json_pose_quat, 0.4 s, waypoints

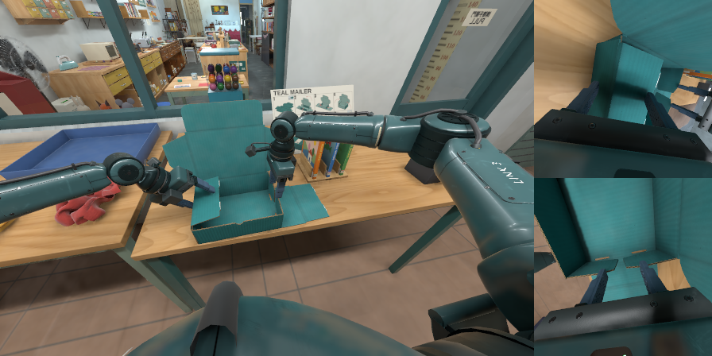R 511 -126 93, 2 8 -100, 100 6 3, 57. L 514 111 92, 25 -54 -80, 2 -83 56, 81. Base. Head -11 41. Camera 109 -16 493, 74 -15 -66, -20 -98 0
{"right": {"position": [0.511, -0.126, 0.093], "rotation": [0.020, -0.684, -0.728, -0.037], "gripper": 0.057}, "left": {"position": [0.514, 0.111, 0.092], "rotation": [0.291, 0.949, 0.045, 0.118], "gripper": 0.081}, "base": [0.000, 0.000, 0.000], "head": [-0.199, 0.719]}

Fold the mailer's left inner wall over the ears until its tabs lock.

{"right": {"position": [0.513, -0.129, 0.077], "rotation": [0.025, -0.685, -0.727, -0.027], "gripper": 0.058}, "left": {"position": [0.516, 0.109, 0.048], "rotation": [0.025, 0.987, 0.018, 0.157], "gripper": 0.051}, "head": [-0.198, 0.719]}
